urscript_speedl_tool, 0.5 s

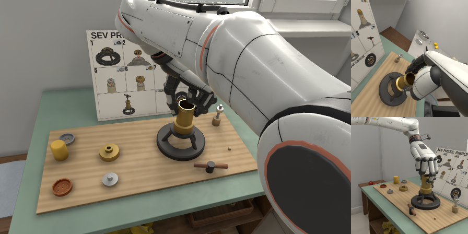R 73 408 509, 0 100 0, 98 0 21, 40, tips 19 33 176, 34 95 178, 8 95 177, -15 61 79, -31 59 72. Camera 559, 7 65 75, 99 -10 0

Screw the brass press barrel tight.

speedl(in_tool([0.000, -0.003, 0.000, 0.00, 0.01, 0.30]), a=5)
rq_move(207)
set_thumb([0.003, -0.001, 0.000])
set_index([0.000, 0.000, 0.000])
set_middle([-0.001, 0.002, 0.002])
set_ring([0.000, 0.000, 0.000])
set_little([0.000, 0.000, 0.000])
